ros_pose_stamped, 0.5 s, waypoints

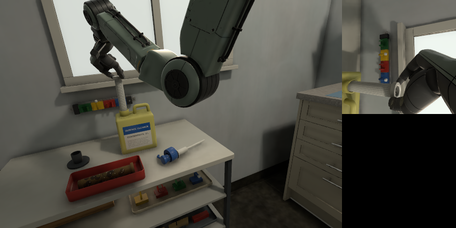R 694 -19 349, 20 -60 -77, 95 31 1, 19, tips 19 29 149, 20 82 150, 8 53 76, -13 51 67. Camera 2 300 414, 71 -62 -33, -68 -73 -8
pose: {position: {x: 0.6942, y: -0.0189, z: 0.3487}, orientation: {x: 0.553, y: 0.762, z: -0.196, w: 0.275}}
gripper: {position: 0.0191}
thumb: {thumb_x: 0.0193, thumb_y: 0.0294, thumb_z: 0.1486}
index: {index_x: 0.0201, index_y: 0.0818, index_z: 0.1498}
middle: {middle_x: 0.0084, middle_y: 0.0534, middle_z: 0.0764}
ring: {ring_x: -0.0134, ring_y: 0.0506, ring_z: 0.0675}

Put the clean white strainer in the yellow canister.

pose: {position: {x: 0.6936, y: -0.0194, z: 0.2551}, orientation: {x: 0.552, y: 0.762, z: -0.195, w: 0.277}}
gripper: {position: 0.0039}
thumb: {thumb_x: 0.0207, thumb_y: 0.0487, thumb_z: 0.1434}
index: {index_x: 0.0226, index_y: 0.0634, index_z: 0.1448}
middle: {middle_x: 0.0084, middle_y: 0.0529, middle_z: 0.0767}
ring: {ring_x: -0.0134, ring_y: 0.0506, ring_z: 0.0674}
